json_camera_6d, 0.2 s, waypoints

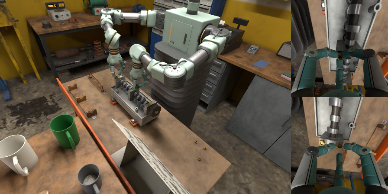R -197 -154 1061, -5 76 65, -94 18 -28, 27, tips 0 -22 147, 18 11 147, -19 10 147. L -51 -62 1014, -5 76 65, -30 61 -73, 9, tips 0 13 131, 10 -6 131, -11 -6 131. Base. Camera 780, 5 -76 -65
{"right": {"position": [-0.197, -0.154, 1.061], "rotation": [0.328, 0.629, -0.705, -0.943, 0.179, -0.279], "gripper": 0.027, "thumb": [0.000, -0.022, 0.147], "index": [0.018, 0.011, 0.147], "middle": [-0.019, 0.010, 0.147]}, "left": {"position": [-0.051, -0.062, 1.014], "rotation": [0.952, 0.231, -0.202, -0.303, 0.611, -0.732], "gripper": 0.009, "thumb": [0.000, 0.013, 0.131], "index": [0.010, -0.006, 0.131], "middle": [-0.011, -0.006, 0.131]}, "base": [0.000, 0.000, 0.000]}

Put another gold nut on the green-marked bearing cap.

{"right": {"position": [-0.197, -0.154, 1.061], "rotation": [0.328, 0.628, -0.705, -0.943, 0.179, -0.279], "gripper": 0.028, "thumb": [0.000, -0.022, 0.147], "index": [0.019, 0.011, 0.147], "middle": [-0.019, 0.010, 0.147]}, "left": {"position": [-0.050, -0.061, 1.013], "rotation": [0.952, 0.229, -0.202, -0.302, 0.612, -0.731], "gripper": 0.000, "thumb": [0.000, 0.011, 0.130], "index": [0.007, -0.003, 0.129], "middle": [-0.007, -0.004, 0.129]}, "base": [0.000, 0.000, 0.000]}
